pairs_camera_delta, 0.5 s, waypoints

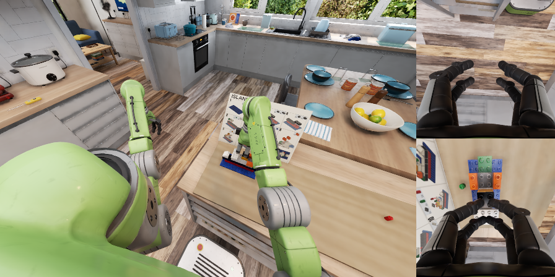R 168 61 670, 0 66 75, -43 68 -60, 6, tips 18 -9 147, 18 13 147, -18 6 146, -18 -5 145. L -294 -16 729, 0 66 75, -42 68 -60, 43, tips 18 30 146, 18 -29 146, -18 -30 146, -18 30 147. Base. Camera 681, 0 -66 -75

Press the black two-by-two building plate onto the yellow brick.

R: position x=+0 y=+11 z=+11 rotation rx=-0.2 ry=-0.2 rz=+0.2 grip=-6 thumb thumb_x=+0 thumb_y=+14 thumb_z=-7 index index_x=+0 index_y=-21 index_z=-10 middle middle_x=+0 middle_y=-17 middle_z=-9 ring ring_x=+0 ring_y=+17 ring_z=-9 | L: position x=+0 y=+0 z=+0 grip=+1 thumb thumb_x=+0 thumb_y=+0 thumb_z=+0 index index_x=+0 index_y=+0 index_z=+0 middle middle_x=+0 middle_y=+1 middle_z=+0 ring ring_x=+0 ring_y=+1 ring_z=+0 | base forward=+0 left=+0 turn_left=+0.0
